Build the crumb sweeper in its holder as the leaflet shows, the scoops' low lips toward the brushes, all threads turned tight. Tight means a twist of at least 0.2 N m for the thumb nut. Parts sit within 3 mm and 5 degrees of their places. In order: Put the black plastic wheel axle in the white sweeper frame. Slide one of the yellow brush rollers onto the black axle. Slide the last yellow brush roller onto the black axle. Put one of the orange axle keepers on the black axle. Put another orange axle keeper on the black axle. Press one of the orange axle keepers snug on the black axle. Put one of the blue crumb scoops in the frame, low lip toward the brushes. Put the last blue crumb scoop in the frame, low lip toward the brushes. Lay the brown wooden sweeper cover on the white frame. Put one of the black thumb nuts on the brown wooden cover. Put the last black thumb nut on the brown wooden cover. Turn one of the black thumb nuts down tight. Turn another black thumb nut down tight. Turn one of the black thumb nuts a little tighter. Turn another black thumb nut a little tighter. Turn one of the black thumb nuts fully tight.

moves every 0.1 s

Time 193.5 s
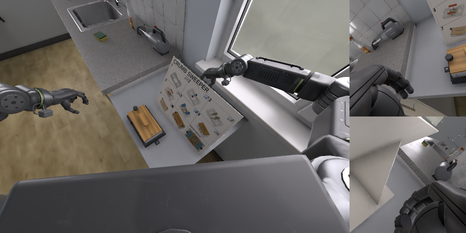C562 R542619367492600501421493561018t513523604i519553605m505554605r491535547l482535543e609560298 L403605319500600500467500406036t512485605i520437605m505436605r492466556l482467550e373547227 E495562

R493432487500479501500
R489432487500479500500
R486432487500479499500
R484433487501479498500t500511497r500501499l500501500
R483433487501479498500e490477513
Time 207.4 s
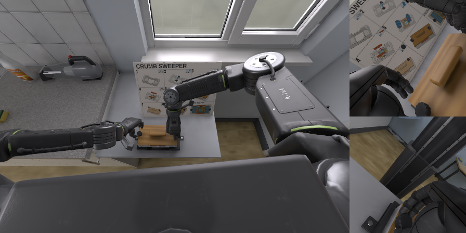C562 R504639305502600500501500400018t513522604i520553605m505554605r491536547l482536543e564561321 L457633304500600500464500407038t512486605i520436605m505435605r492466556l482467550e380565262 E495562

R501506499
R501506499
R501499499
Rt500509498m500495499
hold
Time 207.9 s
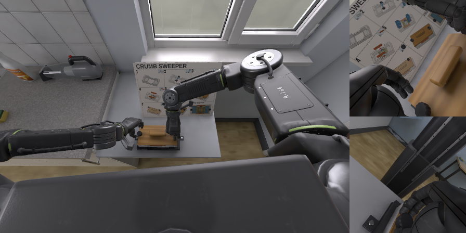C562 R504640305503600501501501400018t513522604i520552605m505554605r491536547l482536543e562560321 L457634304500600500464500407038t512486605i520436605m505435605r492466556l482467550e380565262 E495562

Rm500495498
hold
hold
R501496499t499508498i499498500
R501494499
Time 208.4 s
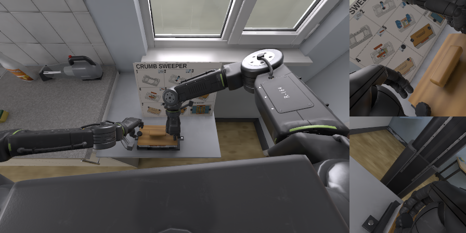C562 R504640305503600501501501400018t513523604i520553605m505554605r491536547l482536543e563559321 L457633304500600500464500407038t512486605i520436605m505435605r492466556l482467550e380565262 E495562

R501494499
hold
hold
hold
R501500499500500499500
R501500499500500496500
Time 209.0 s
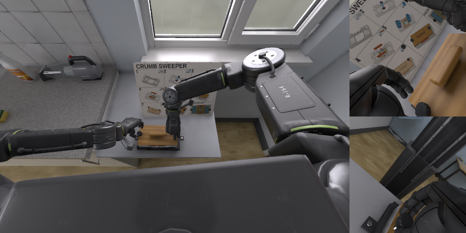C562 R504638305503600501501501400018t512523604i520553605m505554605r491536547l482536543e563559321 L457633304500600500464500407038t512486605i520436605m505435605r492466556l482467550e380565262 E495562

R501501499500500493500
R501502499500500493500
R500504499
R501505499
R501506499
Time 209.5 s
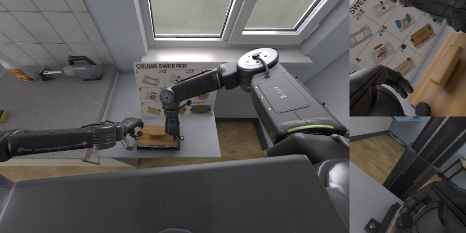C562 R504640305510599500501500400018t512523604i520553605m505554605r491536547l482536543e559559321 L458633304500600500464500407038t512486605i520436605m505435605r492466556l482467550e381565261 E495562

R501506499
R501506499
R501499499
Rt500509498i500497499
hold
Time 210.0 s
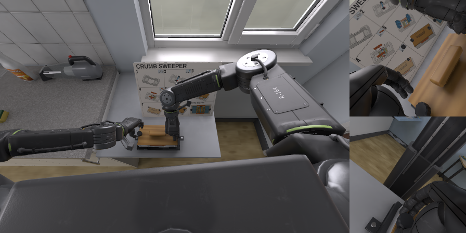C562 R504640305510599501501500400018t512522604i520553605m505554605r491536547l482536543e559560321 L457634304500600500464500407038t512486605i520436605m505435605r492466556l482467550e380565262 E495562

hold
hold
hold
Rt501508498i500498499
R500498499501500499500
R499498499502500497500
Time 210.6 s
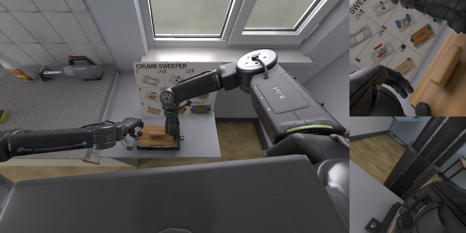C562 R504640305510599501501501400018t513523604i520553605m505554605r491536547l482536543e559560321 L457633304500600500464500407038t512486605i520436605m505435605r492466556l482467550e380565261 E495562

R498498498503500496500
R498499498504500495500
R499500498
R500502498
R501503499
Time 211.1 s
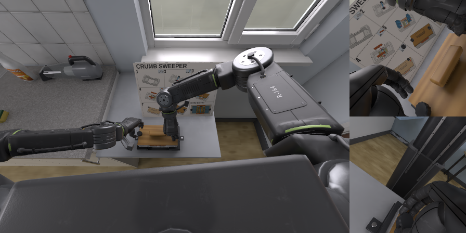C562 R503640304516599505502505400018t513523604i520553605m505554605r491536547l482536543e556559322 L457633304500600500464500407038t512486605i520436605m505435605r492466556l482467550e381565262 E495562

R501503499
R501503499
R501503499
R501503499
hold
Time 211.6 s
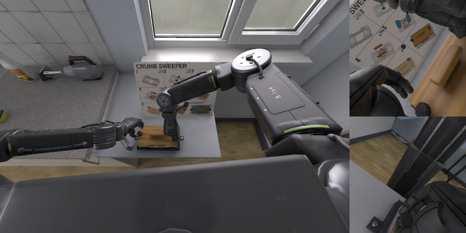C562 R503642304516599505502505400018t513523604i520553605m505554605r491536547l482536543e556560321 L457633304500600500464500407038t512486605i520436605m505435605r492466556l482467550e380565261 E495562

R501502499
hold
R501501499
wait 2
Rt500505499i499499500m500496499 L501502499t500499500i500501500m500501500
Rt500502500i500499500m500499500 L501505498
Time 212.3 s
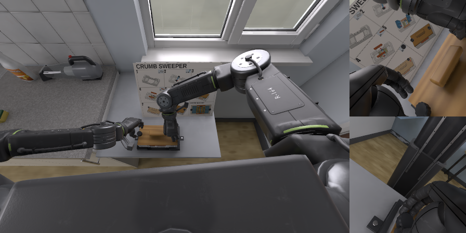C562 R503642304516599505502505400018t513523604i520553605m505554605r491536547l482536543e556560321 L457634304500600500464500407038t512486605i520436605m505435605r492466556l482467550e380565262 E495562

Rt500499500i500501500m500501500 L501509498
R501500499500500501500t500499500i500501500m500501500 L501512498
R502498500499499505500t500498500i500502500m500502500 L501513498
R502497500497498509500t500498500i500503500m500503500 L501513499
R502496501496498512500t500494500i500507500m500507500r500500501l500500501 L501511499
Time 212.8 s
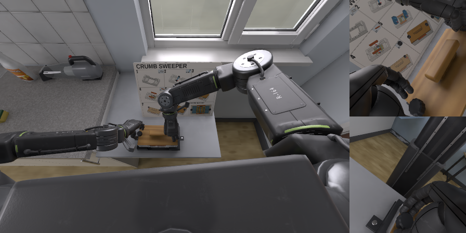C562 R503642304511599504502504400023t513520604i520555605m505557606r491536547l482536543e558560321 L458638304500600500464500407036t513485605i520437605m505436605r492466556l482467550e381567262 E495562

R502495500496498512500t500496500i500507500r500499503l500498502 L501508499
Rl501498505
R501498500499499505500r500498505l500499503 L501502499
Rr500500504l500500502
Rr500500503l500500501
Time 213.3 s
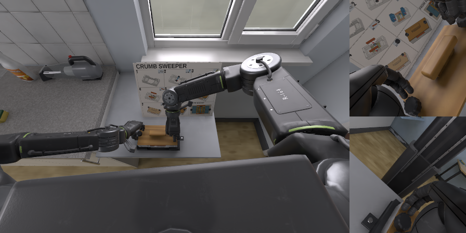C562 R503641305500600500504500400033t513516604i520562605m505563606r492534552l482534547e563562321 L457641304500600500464500407036t513485605i520437605m505436605r492466556l482467550e382568262 E495562

Rr500500503l500500501
Rr500500502l500500501
Rl500500501 L501499499
Rr500500501l500500501
R502500499
hold
Rl501500501
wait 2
Rl500499501
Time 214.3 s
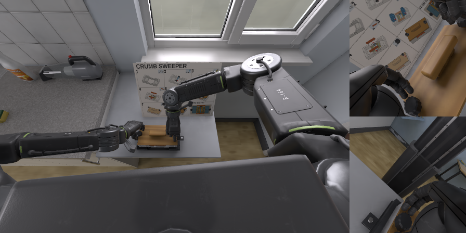C562 R503641305500600500504500400034t513516604i520562605m505563606r492534555l482534549e563562321 L457641304500600500464500407036t513485605i520437605m505436605r492466556l482467550e382568262 E495562

Le500508493
Re498497501 Le500513487
Le500517483
Le500516483
hold
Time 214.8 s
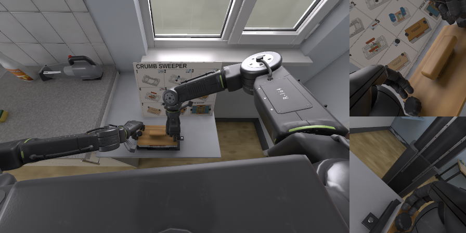C562 R503641305500600500504500400034t513516604i520562605m505563606r492534555l482533550e563561321 L458640304500600499464500407036t513485605i520437605m505436605r492466556l482467550e382573257 E495562

hold
hold
hold
hold
R501499499500501500500t500505500i500496501m500494500 Lt500494500i500504500m500505500
R501499498500503500500 L501499499501502500500
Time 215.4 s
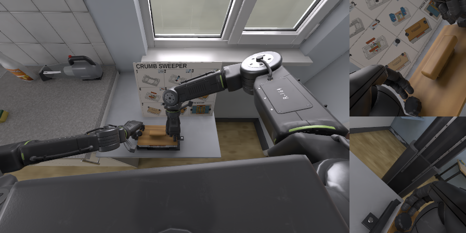C562 R503641305500600500504500400030t513518604i520560605m505560606r492534555l482533550e563561321 L457640304500600500464500407032t513483605i520438605m505438605r492466556l482467550e382574256 E495562

R501499498500506500500i499495500m500494500 L501500499501505500500i500504500m500505500
R500499498500512500500t500504500i499493500m500494500 L501500499501510500500t500494500i500504500m500505500
R500500498500528500500t500504500i500493500m500494500 L501500499500521500500t500495500i500504500m500505500
R500500498500546500500m500494500e535498493 L501500499500531500500t500495500i500504500m500505500
R501500498500559500500t500502499i500498499m500498499 L501500499500537500500t500500499i500504500m500501499
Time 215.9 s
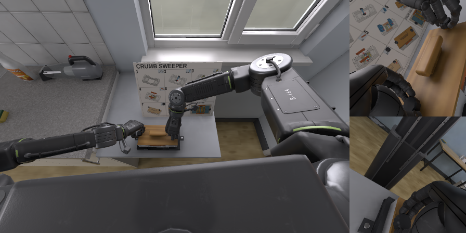C562 R503641304501600500469501405020t513521605i521553606m505554606r492534555l482533550e569561320 L458641304500600500442500419021t513477605i520444605m505444606r492466556l482467550e380571255 E495562

R502500499500564500500t501507498i499498499m500497498r500500499l501500499 L501500500500537500500i500504500m500500499
R502500499500562501500t502512497i499496498m500495497r500500497l501500498e538486490 L501500500500535500500t500495499i500501500m500503499
R502500500500557501500t502514496i499495498m500493497e527482493 L501499500500533500500t500489498i499501499m500505499r500500499l500500499
R501499499500548501500t502512497l501500498e523488493 L501499499500533499500t500485496i499503498m500507498r500500497l500500498
R501499498500540502500r500500498l501500498e522501490 L500499500500534499500t500485496i499505498m500507498
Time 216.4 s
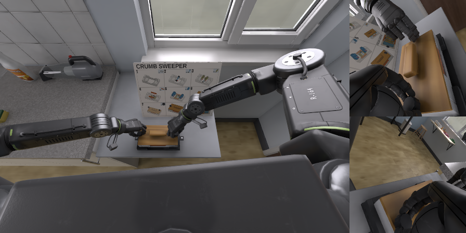C562 R503641305502600500410502457018t513523604i520553605m506555605r492534553l483533548e583556317 L458641304500600500410500457019t513476605i520444605m505444605r492466554l482467549e380562261 E495562

R500498498500534502500r500500498 L500499500500536500500l501500498
R500498497500531502500r500500498l500500498 L500499500500540501500t500487497r500500498l501500498
R500499498500529501500 L501499500500545500500i499506499r500500498
R501499499500530500500r500500498l500500498 L502499499500550500500
R501499499500533500500 L502499499500554499500m500508497r500500498l500500498
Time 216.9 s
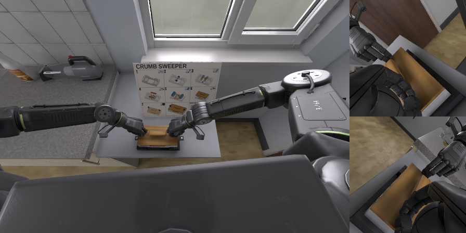C562 R503641304500600499400500500018t512523604i520553605m506555605r492534550l482533545e593565310 L457641304499600501401499516019t514476605i520444605m505444606r492467551l483467547e384558272 E495562

R501499499501538500500 L502499498499557499500
R501499499501545500500t503511497r500501498l500501499 L502499498499558499500
R501499499501553500500 L502499498499558500500t498488496r499500498l500500498e532507537
R501499499501560500500e489549475 L501499498500557500500
R501499499502562500500e478546482 L501499498500554501500e535497537
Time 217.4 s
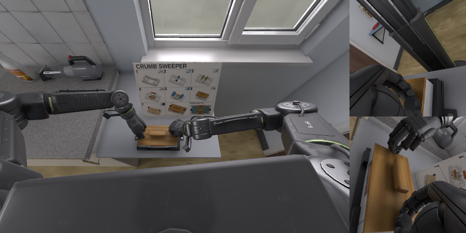C562 R503641304500600498422501563018t513523604i520553605m506555606r492535548l482534544e596584298 L457641304501600501443500582019t514476605i519444605m506445605r492467549l482467544e394561285 E495562

R501499499502547501500m499492497r499501499l500501499 L501499498499540501500
hold
hold
hold
R501498498500501499500 Lt498491498i500504499m499505499r500499499l500499499
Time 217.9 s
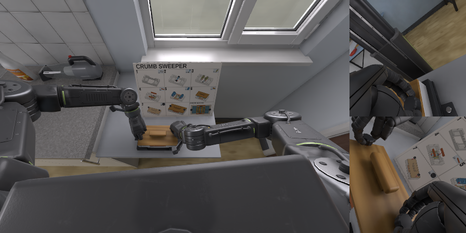C562 R503641304499600500446499584018t514523604i520553605m505555605r491535547l482535543e592592294 L457641304501600499467501594019t514476605i519445605m506445605r492467548l482467544e400560292 E495562

Rt500507499i499496500m500494498r500501500
hold
Rt500509498i499495499 Lm500505498r500498500l500499500
R501499499500499500500t500505499i500497499m500496499 Lt499495499i500502500m500502499r500499500
R501499499500498500500t500500499i500500499m500499500r500499500 L501499499501499500500t501500500i499500500m501500500r500501500l500501500
R501498499500494500500t500499500i500501500m500501500 L501498499501494500500t500501500i500499500m500499500r500501500l500501500
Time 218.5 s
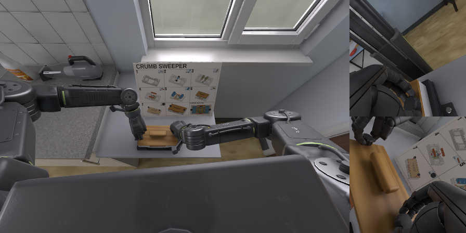C562 R503641304499600500446500584020t514522604i520554606m505556606r491536547l482535543e591592295 L457641304500600499466501594021t514477605i520444606m505444606r492465548l482465543e400560292 E495562

R501498499500487500500t500498500i500502500m500502500 L501498499500487500500t500502500i500498500m500498500
R501498499500475500500t500498500i500502500m500502499 L501498499500473500500t499502500i500498500m500498500e484498486
R500499499500461500500t500498500i500503500m500503500 L500499499500456500500t500503500i500497500m500497500
R500499499500450500500m500502500e515458519 L500499499500442500500i500498500m500497500e467496466
R500499499500445500500i500503500m500502500r500500501l500500501 L499500499500434500500r500500501l501500501
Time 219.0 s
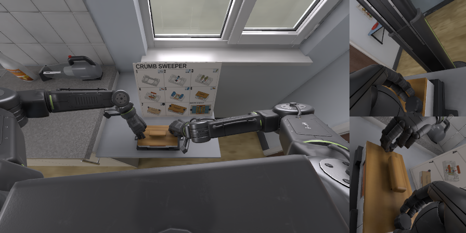C562 R503641304500600500418501557026t514519604i520558606m505559606r491535547l482535543e596584298 L457641304500600500430500572027t514481605i520441605m505441606r492466548l481466543e393559285 E495562

R500498499499444501500r500500503l500500502 L499499499500431499500t499501500r500500503l501501502
R500498499499445501500t499500500r500499503l500499503e483437540 L499499499501432500500r500499505l501501504e472490463
R500498500499447501500r500499506l501498505 L500498499501439499500r500500505
R502498502500452501500e458432542 L501498498501451498500e485497474
R502499505500456500500l500500502e465459527 L502498498501461497500r500501503l500500503
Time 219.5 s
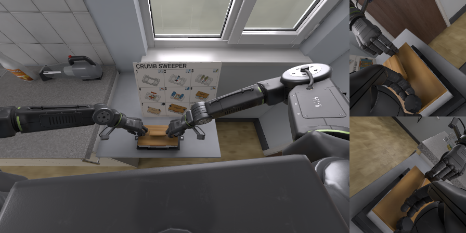C562 R503641303500600499401500483028t513519604i520560606m505560606r492534553l482533548e589559313 L457641304498600500401498490029t513481605i520440605m505440606r492466553l482467547e382556271 E495562

R502499505501454500500r500500502l500500501e478492512 L502498497500466498500r500500502
R500498501500448500500l500500501e482516505 L503498498500467499500
R500497497499443501500 L502499498500464500500r500500501l500500501
R499497497498441501500e469518508 L502499499501459500500
R499498498498441501500l500500501 L501499500501451500500
